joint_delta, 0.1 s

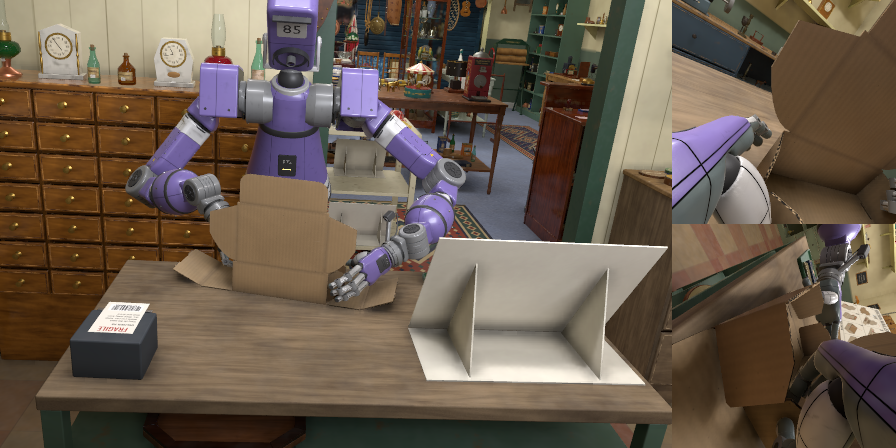R joints 34 39 -29 124 46 -55 -55, 459 -95 35, 61 -1 -79, 7 100 4, 0, tips 16 35 107, 20 49 108, 6 46 61, -10 43 56. L joints 49 55 -50 94 135 -29 -12, 479 121 44, -16 -90 -41, -99 17 0, 96, tips 15 36 106, 21 -130 107, 4 -130 108, -13 -131 105. Torso joints 446. Base. Camera 1776 22 630, -94 7 -33, 5 100 7

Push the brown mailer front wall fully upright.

R498499496488504506492500t504520488i504486488m500499502r500500500 L504496500493499488497500t501499501i500500500m500501500r500500500 B500500500
